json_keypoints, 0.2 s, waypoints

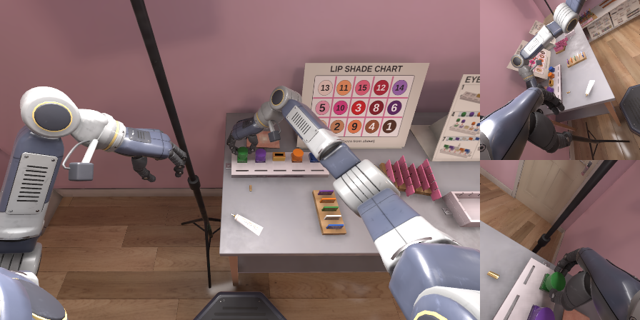R 601 -9 68, 0 0 -100, 7 100 0, 30, tips 15 24 124, 24 69 125, 6 70 125, -10 43 56, -22 41 51. L 395 177 232, 0 0 -100, -35 94 0, 43, tips 15 -18 125, 23 -76 125, 6 -76 126, -10 -40 66, -22 -39 60. Base. Head 0 53. Camera 109 1 663, 60 0 -80, 0 -100 0
{"right": {"points": [600.2, -9.4, 188.3, 598.8, -34.2, 68.2, 602.3, 15.9, 68.3], "thumb": [15.3, 24.4, 124.2], "index": [23.8, 69.4, 125.0], "middle": [6.3, 69.9, 124.9], "ring": [-10.1, 42.9, 55.9], "little": [-21.8, 41.5, 50.9]}, "left": {"points": [394.8, 176.8, 351.8, 383.6, 206.5, 231.9, 405.6, 147.5, 231.7], "thumb": [15.2, -17.8, 124.6], "index": [23.5, -75.7, 125.4], "middle": [6.4, -75.8, 125.5], "ring": [-10.3, -39.9, 66.1], "little": [-21.7, -38.8, 59.6]}, "base": [0.0, 0.0, 0.000], "head": [0.002, 0.920]}

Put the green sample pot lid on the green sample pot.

{"right": {"points": [600.6, -8.7, 184.2, 599.7, -26.0, 64.2, 602.2, 9.1, 64.3], "thumb": [16.3, 39.5, 120.9], "index": [22.8, 62.3, 123.3], "middle": [6.1, 62.4, 122.2], "ring": [-10.4, 42.4, 56.1], "little": [-21.4, 41.5, 50.9]}, "left": {"points": [394.7, 176.6, 351.9, 383.5, 206.4, 232.0, 405.5, 147.4, 231.8], "thumb": [15.4, -17.5, 124.6], "index": [23.6, -75.4, 125.4], "middle": [6.4, -75.9, 125.6], "ring": [-10.3, -39.8, 66.0], "little": [-21.5, -38.8, 59.7]}, "base": [0.0, -0.1, 0.000]}
